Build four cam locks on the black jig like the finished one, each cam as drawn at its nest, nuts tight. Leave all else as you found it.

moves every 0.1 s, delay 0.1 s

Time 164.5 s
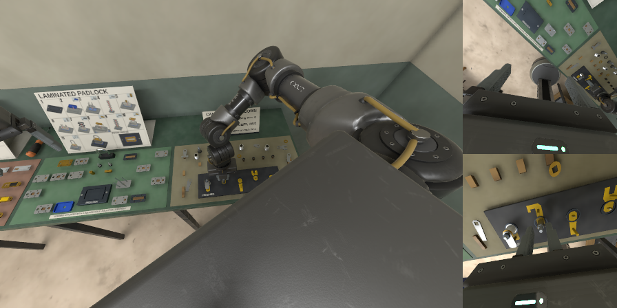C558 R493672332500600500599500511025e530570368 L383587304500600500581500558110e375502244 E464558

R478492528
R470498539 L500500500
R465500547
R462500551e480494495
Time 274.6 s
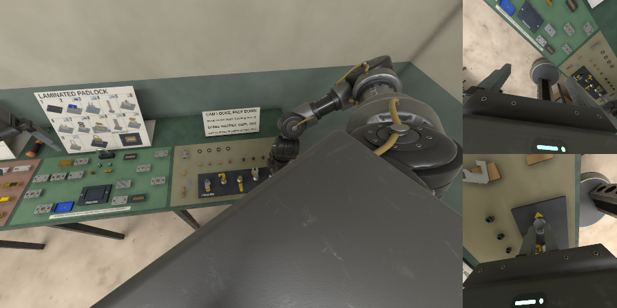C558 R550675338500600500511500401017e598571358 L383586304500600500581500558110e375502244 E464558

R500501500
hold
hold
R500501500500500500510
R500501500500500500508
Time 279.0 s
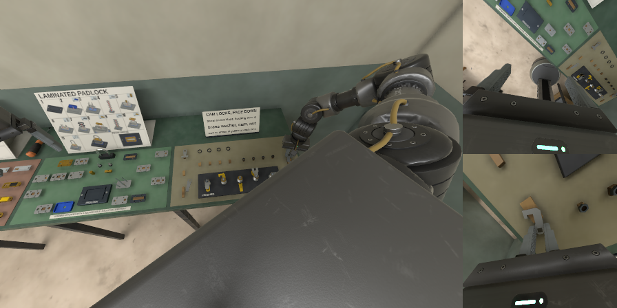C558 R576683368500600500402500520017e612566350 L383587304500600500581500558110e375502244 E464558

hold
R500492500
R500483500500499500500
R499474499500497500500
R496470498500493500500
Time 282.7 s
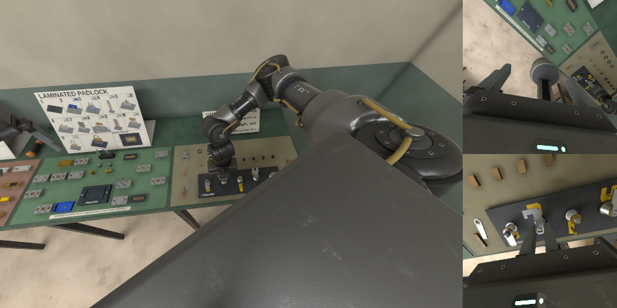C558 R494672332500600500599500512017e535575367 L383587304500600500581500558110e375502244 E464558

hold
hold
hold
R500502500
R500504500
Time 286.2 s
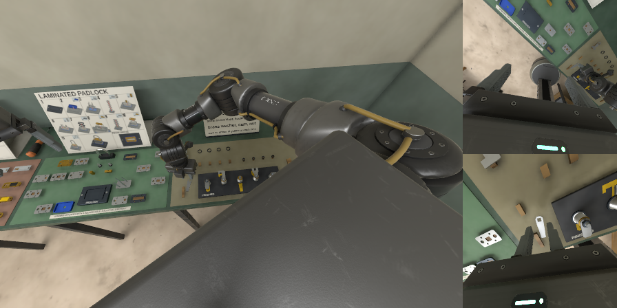C558 R453675333501600500600499490028e502577353 L383587304500600500581500558110e375502244 E464558

hold
hold
hold
R500505500
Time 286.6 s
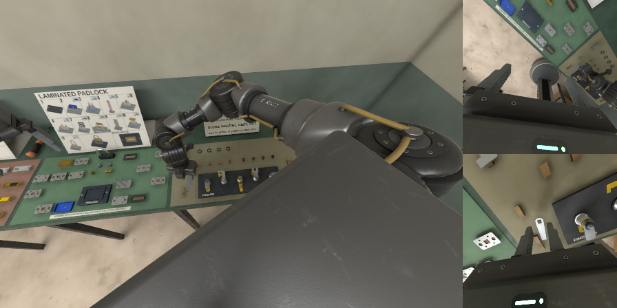C558 R453677333500600500599500489028e502579353 L383587304500600500581500558110e375502244 E464558

R500510500500499500500
R500513500
R500514500
R500513500
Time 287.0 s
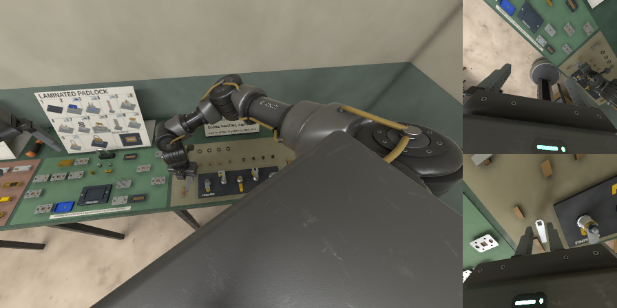C558 R453681333500600500600500490028e502582352 L383587304500600500581500558110e375502244 E464558

R501510500
R501506499
R500504499
hold
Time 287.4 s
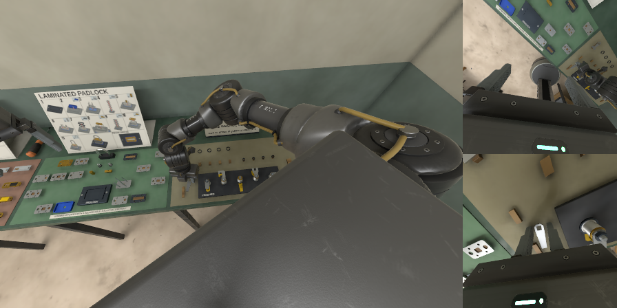C558 R453685333500600500600500490028e502584351 L383587304500600500581500558110e375502244 E464558

hold
R500500500500500500481
hold
hold
hold
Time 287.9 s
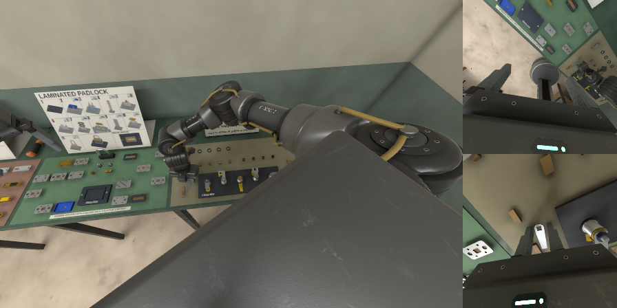C558 R453685333500600500600500490025e502584350 L383587304500600500581500558110e375502244 E464558

hold
hold
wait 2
R500492500
R500483500
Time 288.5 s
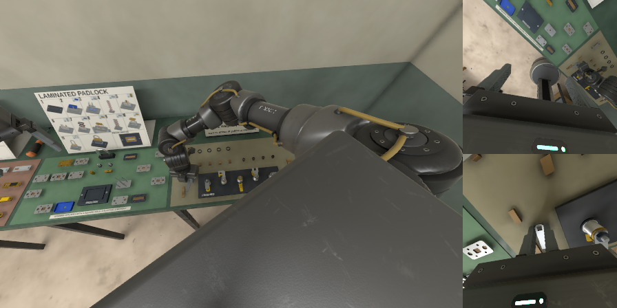C558 R453685333500600500600500490017e502584350 L383587304500600500581500558110e375502244 E464558

R500472501e500480509
R503467500e502476511
R511470500500499500500
R521479499500497500500
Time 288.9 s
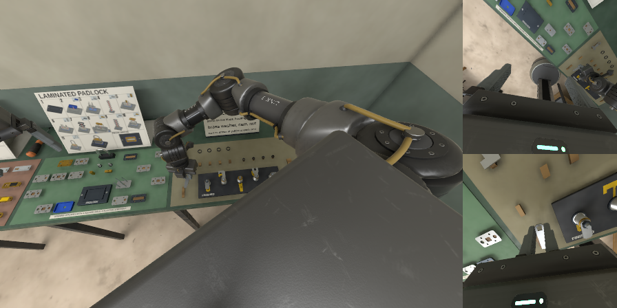C558 R454673333500600500600500490017e503577354 L383587304500600500581500558110e375502244 E464558

R535489500500496500500
R546497500499495500500
R556500500499494499500
R562500499500493499500
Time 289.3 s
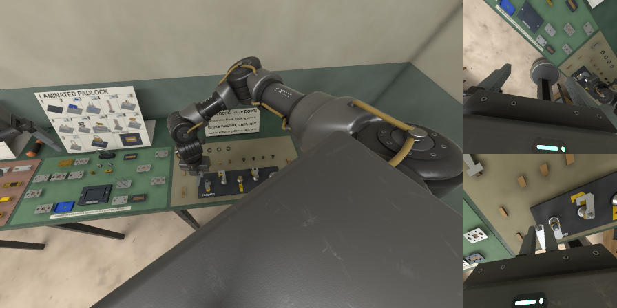C558 R473669333500600500600500498017e519573363 L383587304500600500581500558110e375502244 E464558

R565500499500492500500
R563501498499493500500e551498513
R556500499499494499500
R548500500500495499500
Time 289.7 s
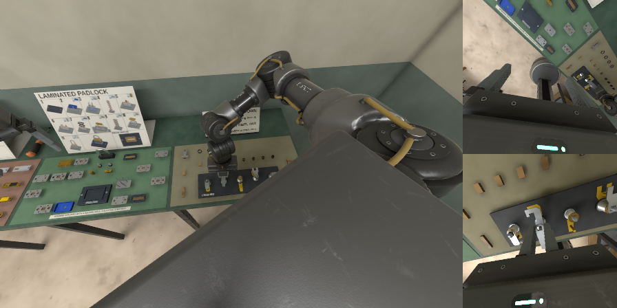C558 R499669333500600500600500509017e540572369 L383586304500600500581500558110e375502244 E464558

R536500499500496500500
R525501499
R515503500500499499500
R509505500500499499500
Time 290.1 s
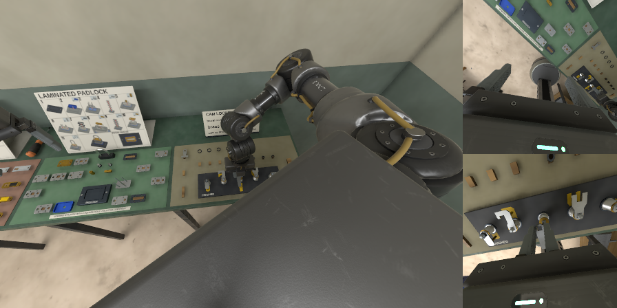C558 R511669333499600500599501512017e551573370 L383586304500600500581500558110e375502244 E464558

R504503500
hold
R500500500
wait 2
R500502500
R500504500
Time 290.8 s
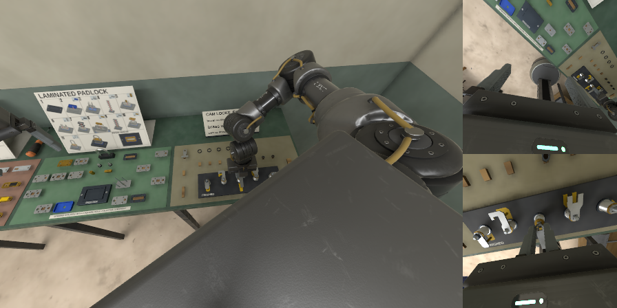C558 R512670333500600500599500513017e553573370 L383586304500600500581500558110e375502244 E464558

R500504500
R500503500
R500503500
R500503500
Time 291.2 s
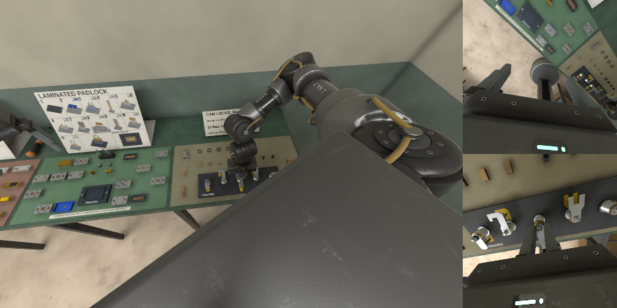C558 R512672333500600500599500513017e553575369 L383586304500600500581500558110e375502244 E464558

hold
hold
hold
R500502500
R500504500
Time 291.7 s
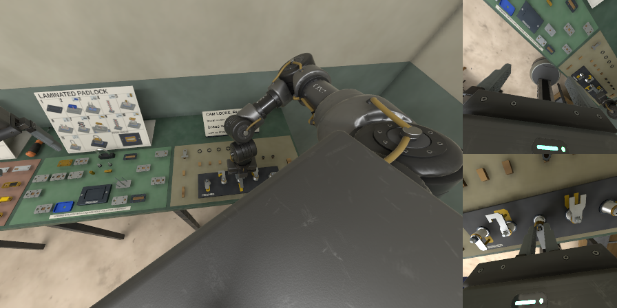C558 R512673333500600500599500513017e553575369 L383586304500600500581500558110e375502244 E464558

R500506499
R500505499
R500504500
R500503500
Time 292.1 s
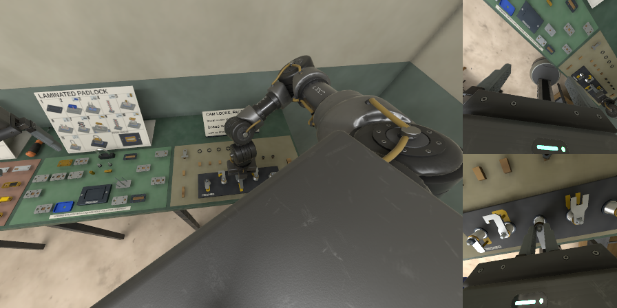C558 R512675333500600500599500513017e553577369 L383586304500600500581500558110e375502244 E464558

R500502500
hold
hold
R500501500500500500510
R500501500500500500508
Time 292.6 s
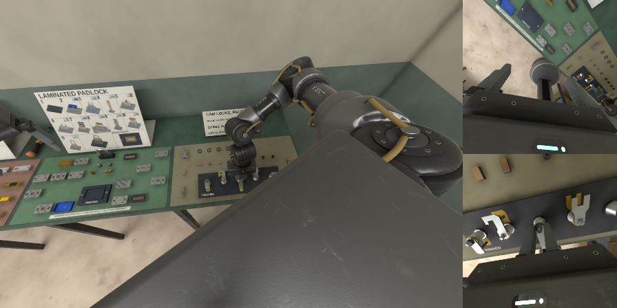C558 R512675333500600500599500513017e553577369 L383586304500600500581500558110e375502244 E464558

hold
hold
hold
hold
hold
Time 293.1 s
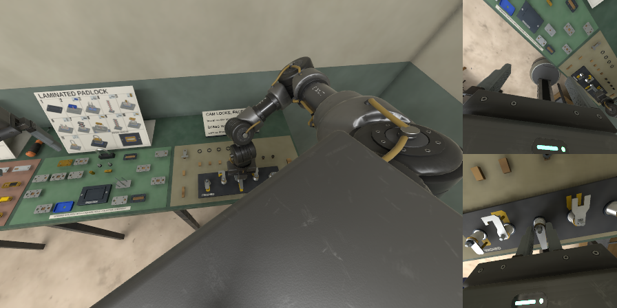C558 R512676333500600500599500513025e553577368 L383586304500600500581500558110e375502244 E464558

hold
R501492500500499500500
R503485502500496500500
R509483510500491500500
R517486518500486500500
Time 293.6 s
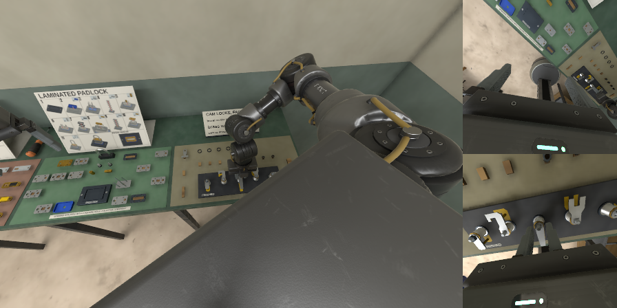C558 R513672333500600500599500517025e554575369 L383586304500600500581500558110e375502244 E464558

R526492527500478500500
R534497534500470500500e548483497
R539500540500464500500e551481494
R540500542500462500500e549482491
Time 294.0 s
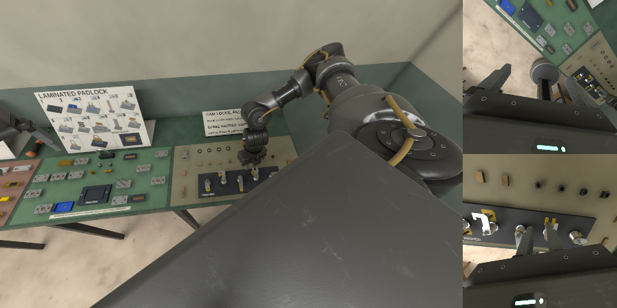C558 R525669346500600500586500551025e569568369 L383586304500600500581500558110e375502244 E464558

R536500538500465500500e540486490
R529501531500472500500
R522508523500478500500
R516514517500483500500
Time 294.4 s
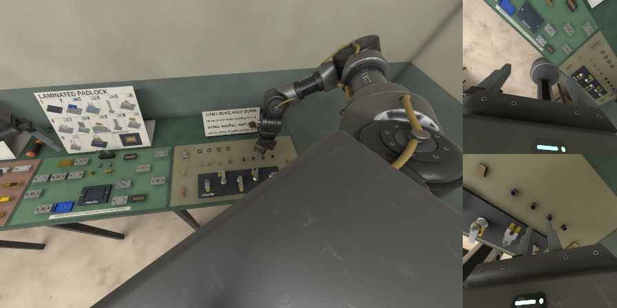C558 R539670361500600500554500584025e586562366 L383586304500600500581500558110e375502244 E464558

R509516509500489500500
R504513503500494500500
R500507500501497500500
hold
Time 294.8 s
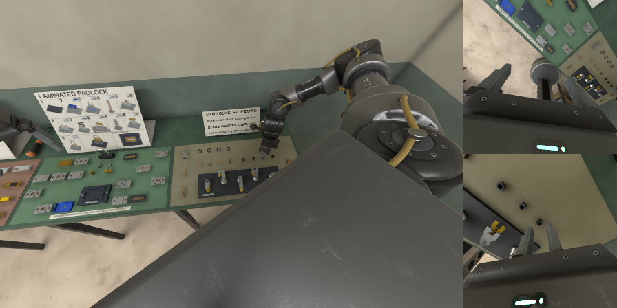C558 R543676364500600499541501591025e589564364 L383587304500600500581500558110e375502244 E464558

R499500499
hold
R500501500
R500506500500499500500
